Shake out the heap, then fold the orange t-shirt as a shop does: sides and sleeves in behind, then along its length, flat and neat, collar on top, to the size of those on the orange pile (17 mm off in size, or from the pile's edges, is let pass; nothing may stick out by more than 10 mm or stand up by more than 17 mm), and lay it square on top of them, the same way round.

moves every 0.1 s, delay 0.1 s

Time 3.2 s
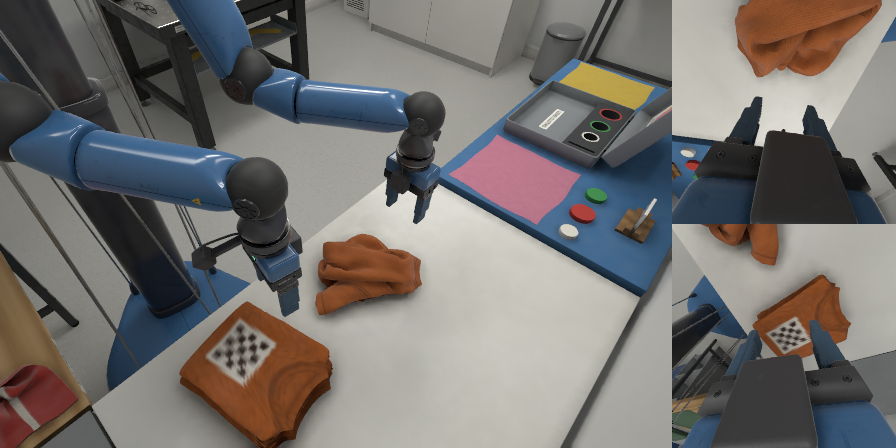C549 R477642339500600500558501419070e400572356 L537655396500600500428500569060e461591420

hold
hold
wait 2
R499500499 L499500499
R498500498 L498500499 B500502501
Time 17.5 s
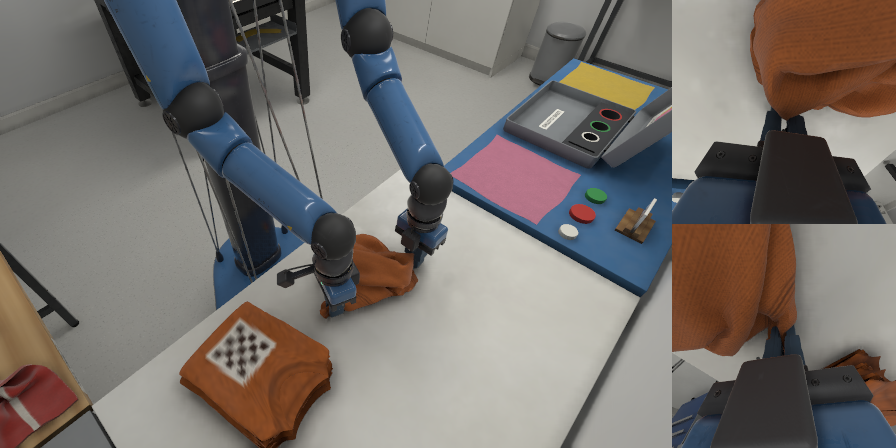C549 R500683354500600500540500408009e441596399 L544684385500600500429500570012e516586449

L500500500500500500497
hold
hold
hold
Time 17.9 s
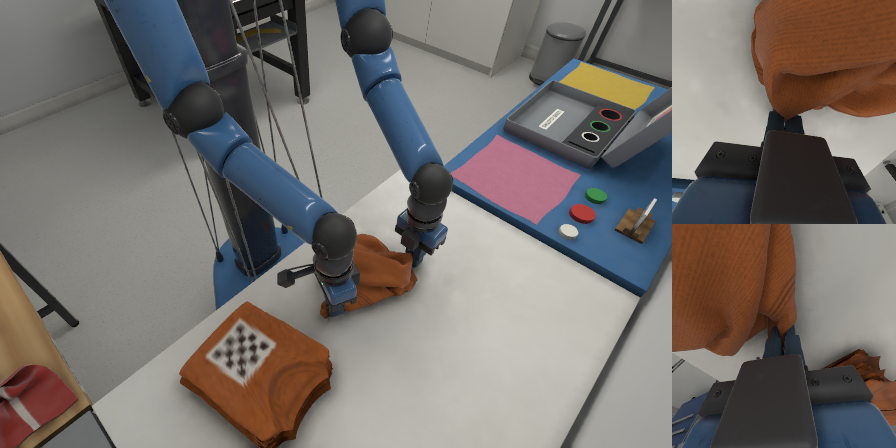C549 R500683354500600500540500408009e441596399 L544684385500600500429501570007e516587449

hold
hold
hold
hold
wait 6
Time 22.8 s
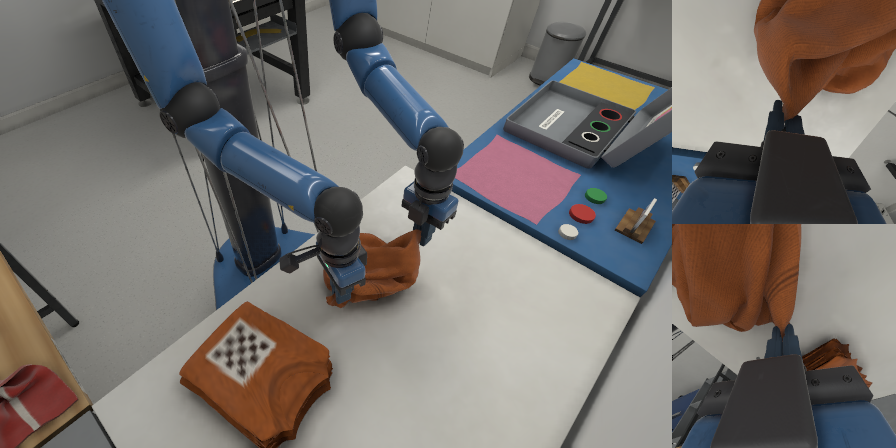C549 R504667353503600498547497412005e439596401 L546664386502600497429504570007e512592459

R511463495498496498500 L507457501498500498500
R512464495497495497500 L509456500496500497500
R513464494495495495500 L510457500493500495500
R513464494495495494500 L511457499493500495500
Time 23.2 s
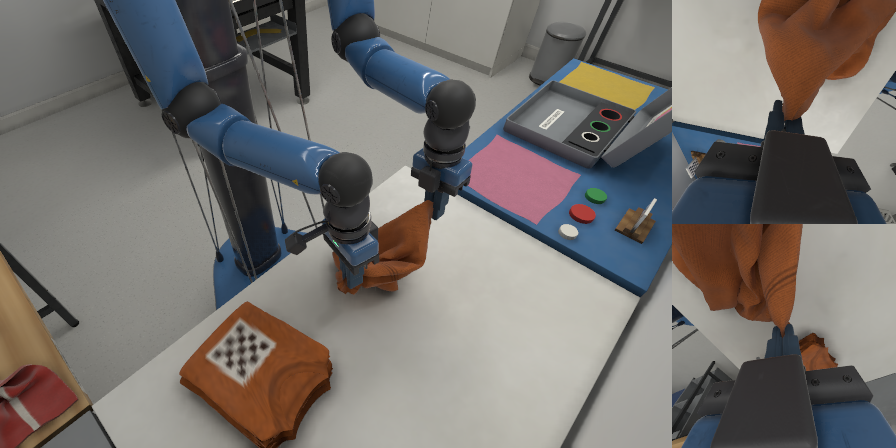C549 R509651351508599494553491416005e440596401 L550644386507599491429511570007e511593463

R513465494496495495500 L513457498493500495500
R514465493496496495500 L514457497493500495500
R515464493495496495500 L514457497493500495500
R515464493495495495500 L514457496493500495500
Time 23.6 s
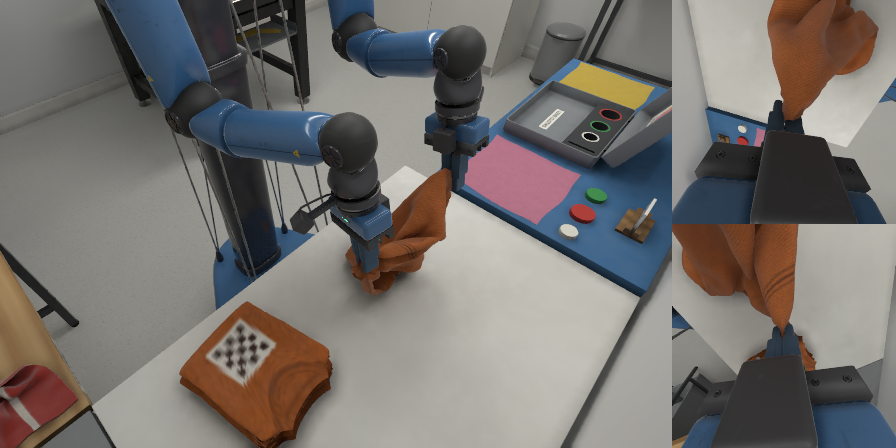C549 R515634348517598488557480421005e441596400 L556625386514597479430525567007e511594464

R514464492495495494500 L514457496493500494500
R514463492494496493500 L514456496492500494500
R513463493494496493500 L513456496492500494500
R514462492493497493500 L513456495491500494500
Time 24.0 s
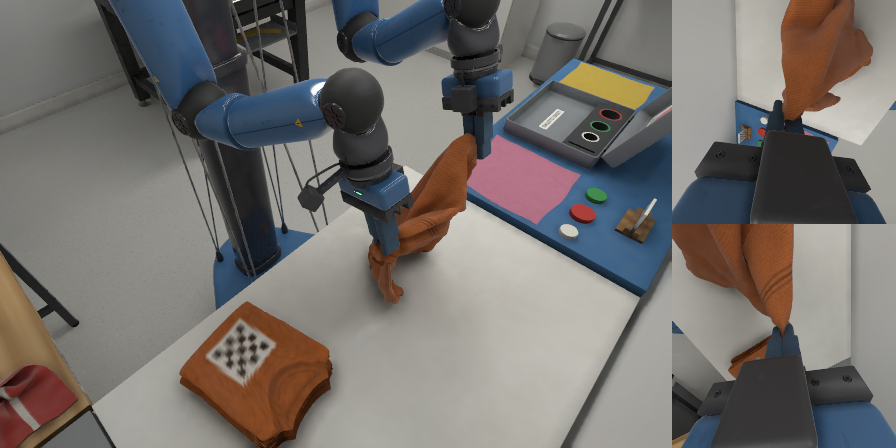C549 R522618344527594481560468427005e445595398 L562606384522592468433538564007e514593462

R514461491493497492500 L513455494491500494500
R514462492492497491500 L513456494491500494500
R514462491492498491500 L514456493491500493500
R514461491492498491500 L513456492490500493500
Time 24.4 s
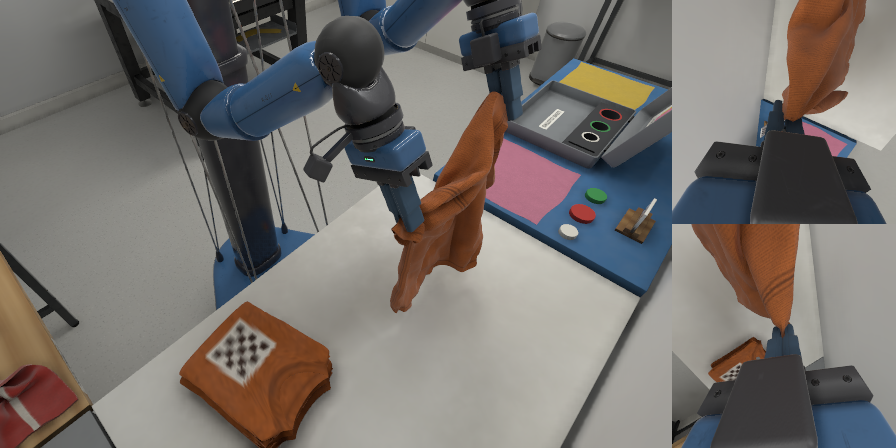C549 R528601341539588473559453434005e449593395 L568586381531584456438553558007e518590458

R513463492492497491500 L512457492490500493500
R509472494494498493500 L509467494493500495500
R505482496496499496500 L506480496496500497500
R503491498498499498500 L503491498498500498500
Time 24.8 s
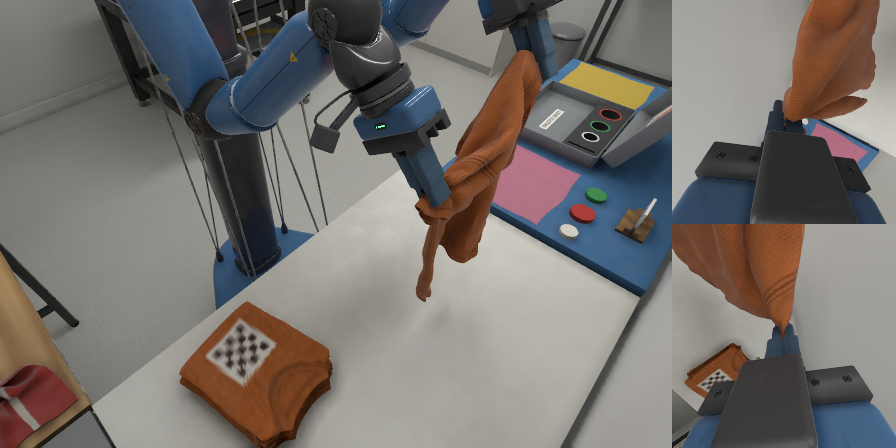C549 R533587338550580466555441441005e452591393 L572570378538576447443565551007e522587453

hold
hold
hold
hold
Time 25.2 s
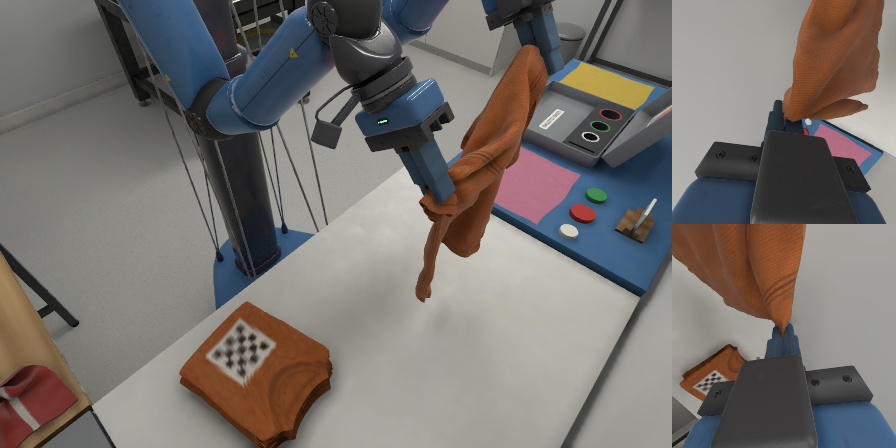C549 R533586337551579465554440442005e453591392 L573569378539574446444566550007e522586452

hold
hold
hold
hold
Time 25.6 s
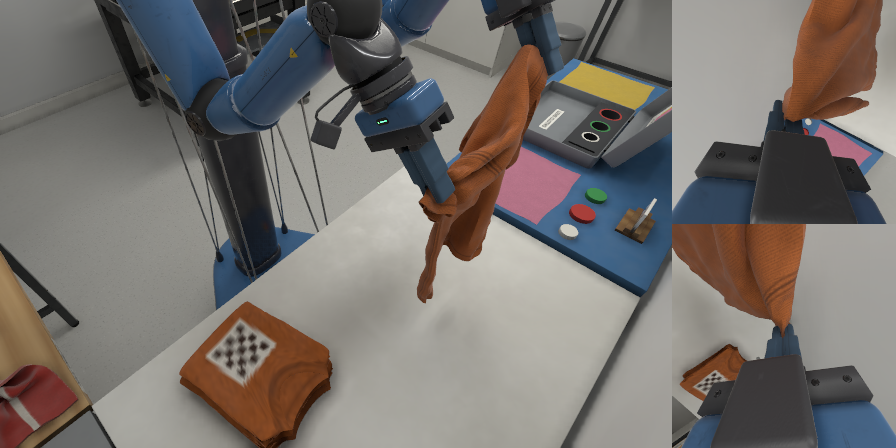C549 R533586337551579465554440442005e453591392 L573569378539574446444566550007e522586452

hold
hold
hold
hold
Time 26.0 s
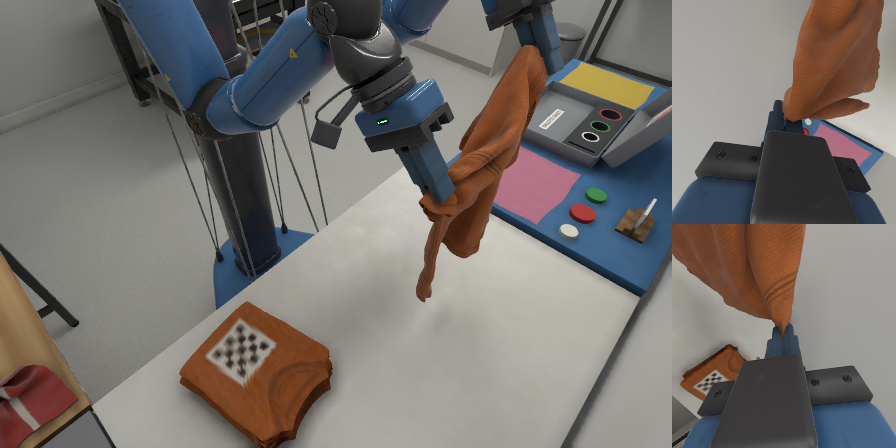C549 R533586337551579466554440442005e453591392 L573569378539574446444566550007e522586452

hold
hold
hold
hold
hold
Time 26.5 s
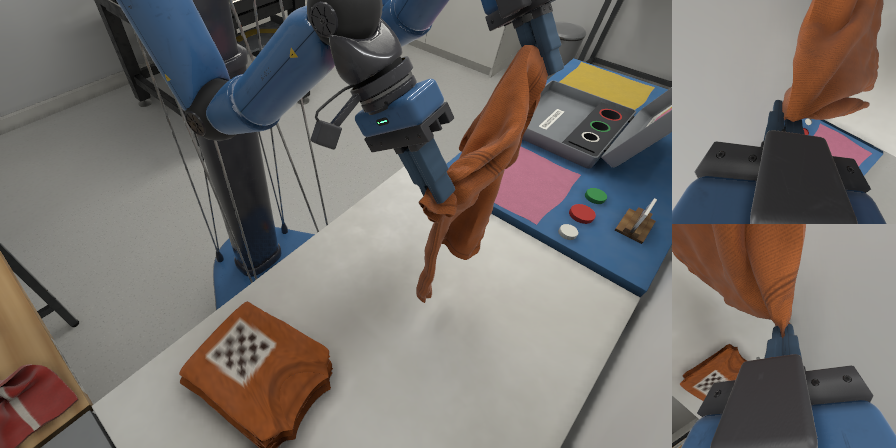C549 R533586337551579466554440442005e453591392 L573569378539574446444566550007e522586452

hold
R504504496 L505503497
R510508492 L511508492500500501500
R516514487500500501500 L517514487
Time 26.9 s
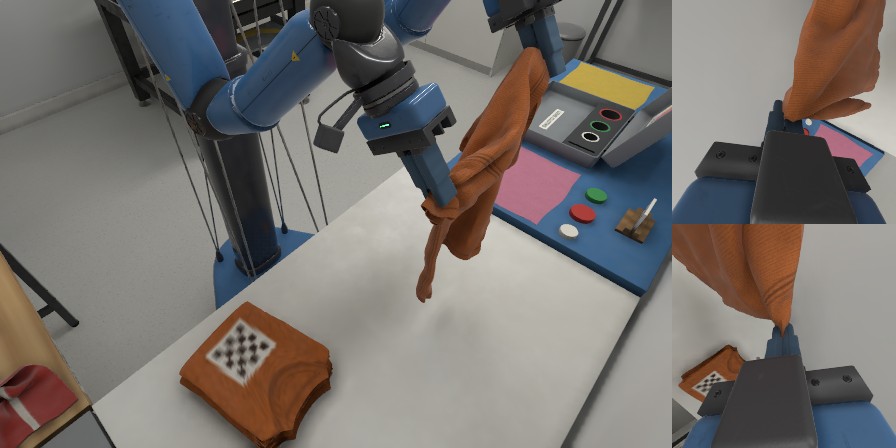C549 R534587336551579466554440442005e453591392 L574570377539575446443566550007e523586452

R521518483501500501500 L521518484501500501500
R522521482501500501500 L522522484502500501500
R520523483500500501500 L521523485
R517525486500500501500 L519525487501500501500
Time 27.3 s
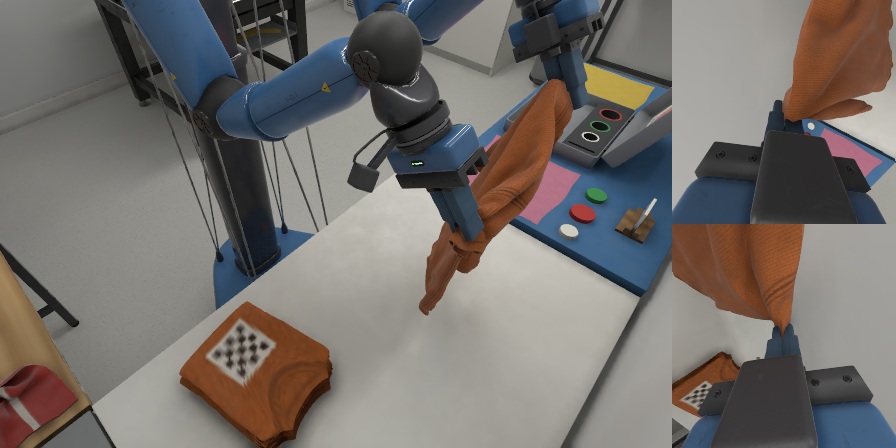C549 R542595330549581467556442441005e457588389 L582577371537576447442564551007e526585451

R514527488501500501500 L516527489502500501500
R510530492501500502500 L511530493502500501500
R505533496501500503500 L505533497502500502500
R497533503502500504500 L497534504504499503500
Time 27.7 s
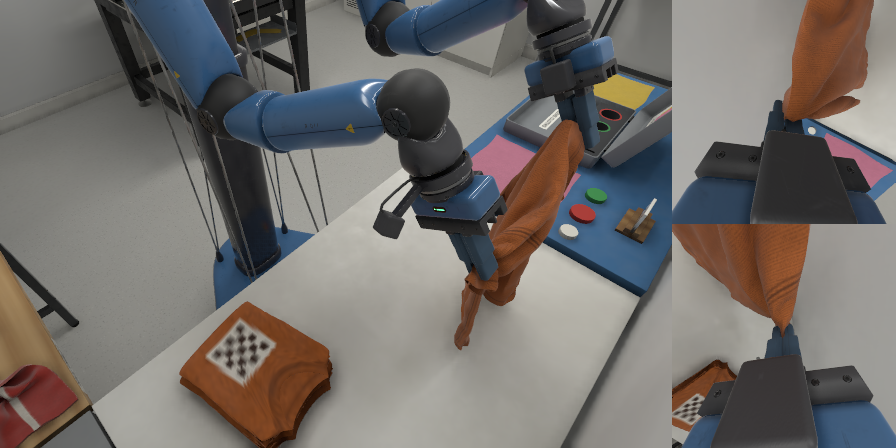C549 R549609324546583468557445440005e460586387 L590591366536579450441561553007e527584451

R489531510503500504500 L490532510505499503500
R484528514503500504500 L484528514505500503500
R480527517504500505500 L480526517504501503500
R479524517503500505500 L479524517504500503500
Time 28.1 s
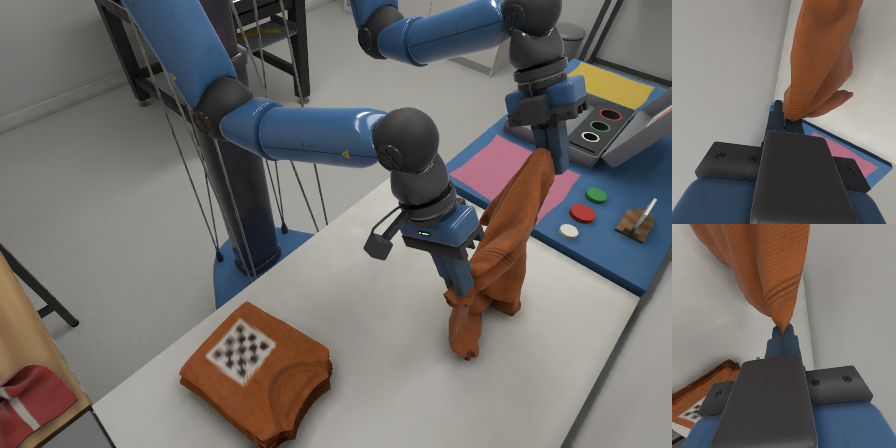C549 R544623328541587472561451437005e457588389 L585605370532584455438554557007e524587455

R479523517503500504500 L479523517504500503500
R480524517503500504500 L480524517504500503500
R480525516503500504500 L480525517504500503500
R479525516503499504500 L480526517504500503500
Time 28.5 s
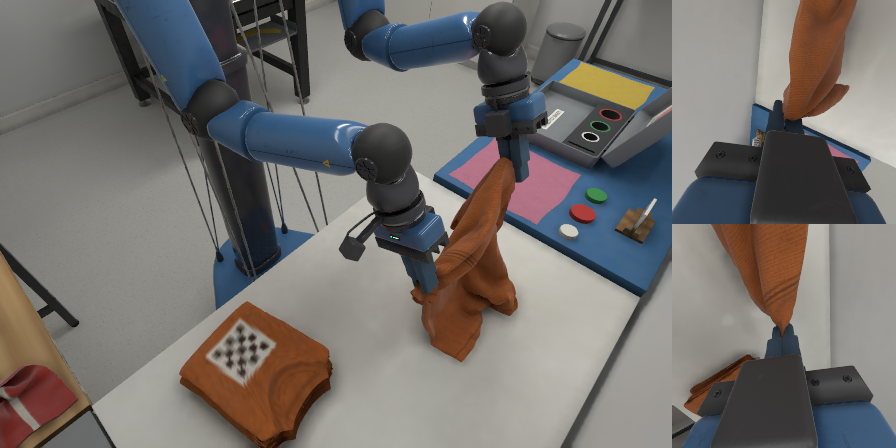C549 R535634336535591476564458435005e450592394 L576616378528587460436548560007e518592462

R479525516502498504500 L481526516504500503500
R479524516502498504500 L481525516504500503500
R479524515502498504500 L480525516504500502500
R479524515502498504500 L480525515503500502500
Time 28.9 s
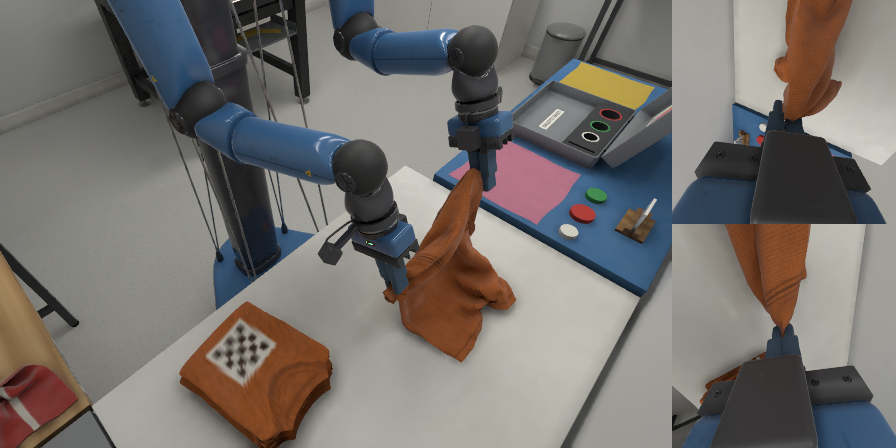C549 R526645343530593480567465435005e443595399 L567628385525591466434541563007e512595469

R479524516502498504500 L480525515503500503500
R479523516501498504500 L480525516503500503500
R479522515501498504500 L479526517503500502500
R480520515502498503500 L479525517503500502500
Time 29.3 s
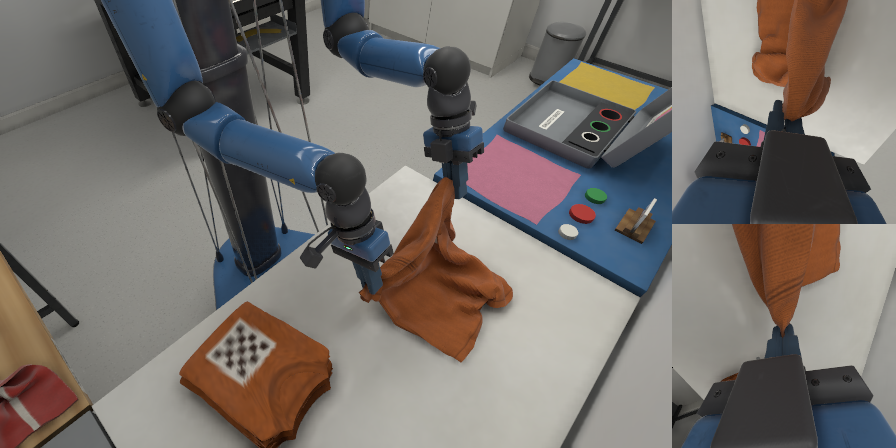C549 R516656350525595483571470436005e436597404 L558639392521593470432536564007e506597476

R481519514502498503500 L480524516503500502500
R482519513502498504500 L480524516503500503500
R483518513502498504500 L479524517503500503500
R486516512501498503500 L479524517503501502500
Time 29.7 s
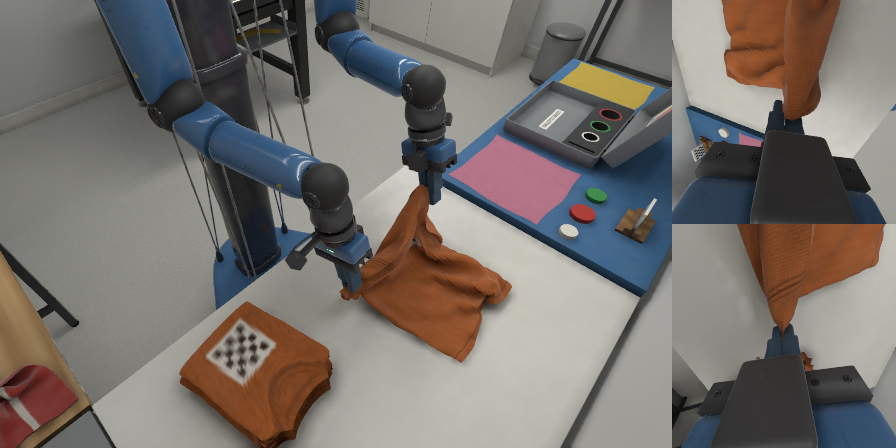C549 R508664356520597486574476438005e431598408 L549650399518595474431531566007e501598483

R486515511501498502500 L479523516503501502500
R486515511501498502500 L479523516503500502500
R486515511501498502500 L479524517503500502500
R487514510501498502500 L478524517503500502500
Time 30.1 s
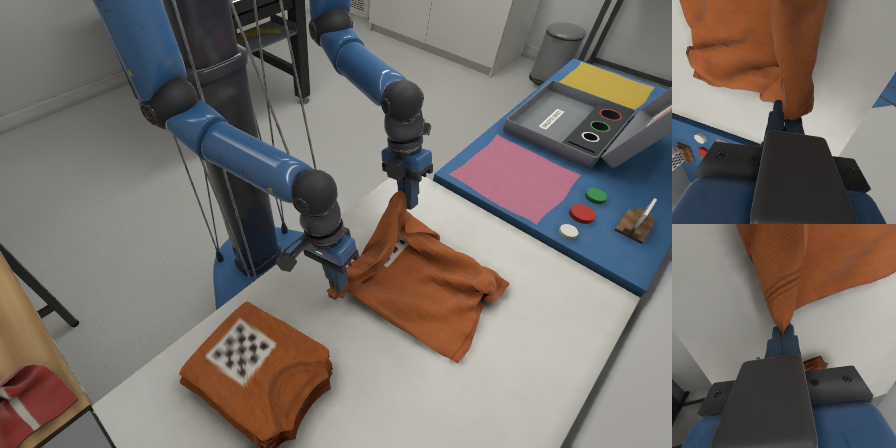C549 R502671361517598488577479440005e427599410 L540661406515596479431526567007e498599490

R488513510501498503500 L478523516502500502500
R489512510501498503500 L478523517502500502500
R489511509502497502500 L478523518503500502500
R490510508502497502500 L478522517503500502500
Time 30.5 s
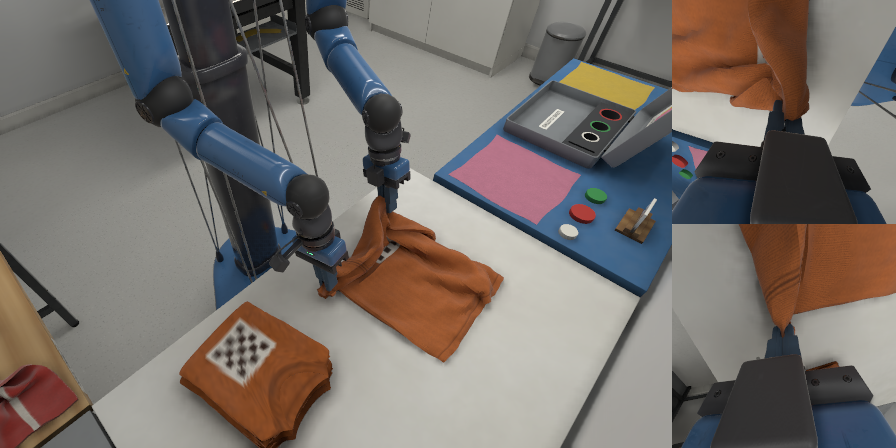C549 R497677365514599490580483442005e424599412 L530672414513598483430521568007e495598496

R491509508501498502500 L479521516502500502500
R493507506500499502500 L484516512501500502500
R496504503 L490510508501500502500
R499501501 L496504504501500501500
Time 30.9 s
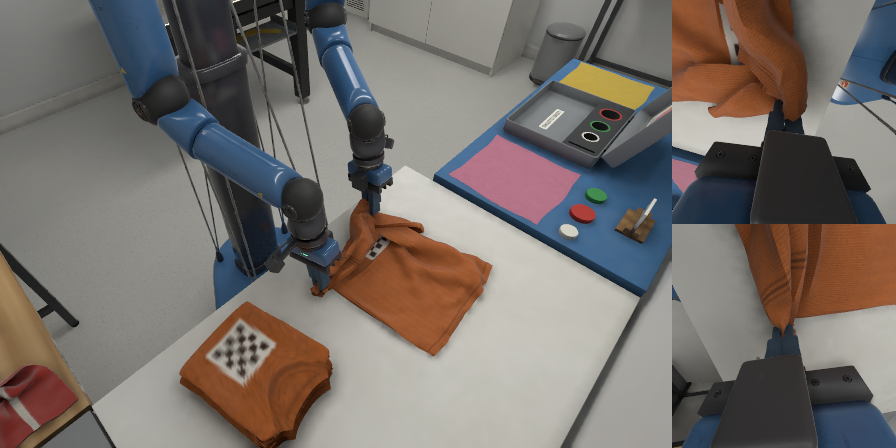C549 R493681368512599492581486444005e422599413 L522680420510598485430518569007e494598501

hold
R500500500
hold
hold
hold
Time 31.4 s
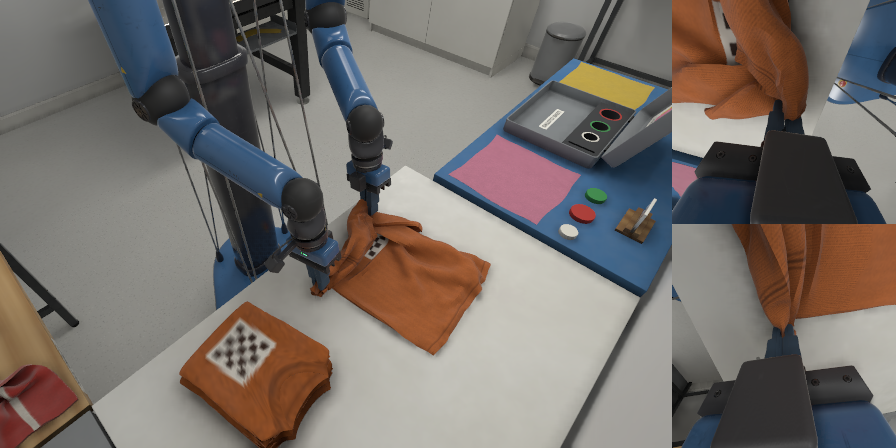C549 R493681368512599492581486444005e422599414 L522680420510599486429517569007e494598501

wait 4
R499498501502500502538 L500498501501500501535
R498497501503500503500 L499496501503500502500
hold
L500499500
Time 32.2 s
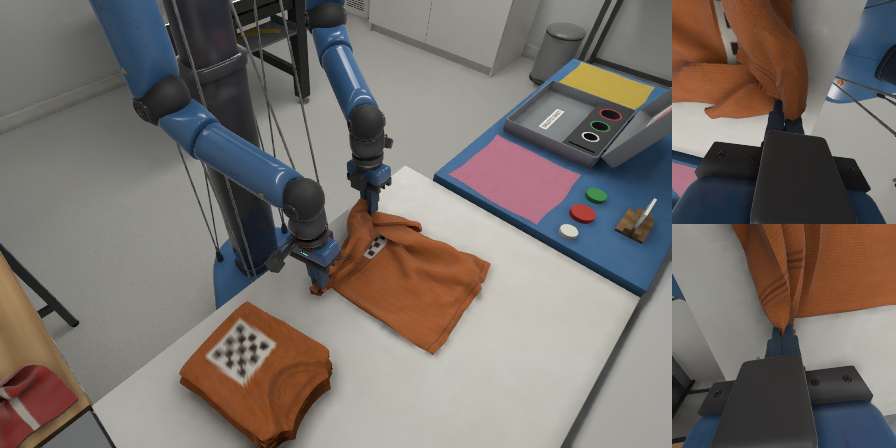C549 R493680368510599494582489443005e423599413 L522679420508599488429514569007e494598501

R499500500500499501500
R499498500 L500498501
R500491501501501501500 L500492501501499501500
R499483501502503502500 L501484501502497502500
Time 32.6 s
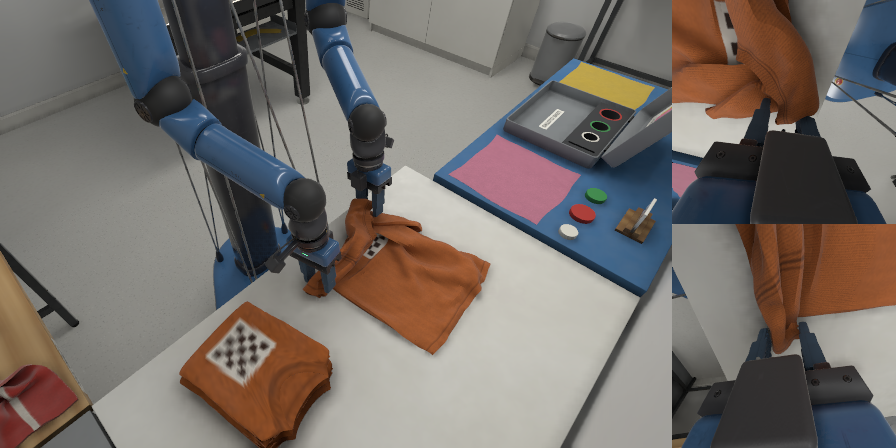C549 R492680368508599494582490444043e423599413 L522679420508599489429514569042e494598501

R499473501502505503500 L502475502504495503500
R498467502503507503500 L503469503505493504500
R499472502503507503500 L504474503504490504500
R500482503502506502500 L505483503502487502500
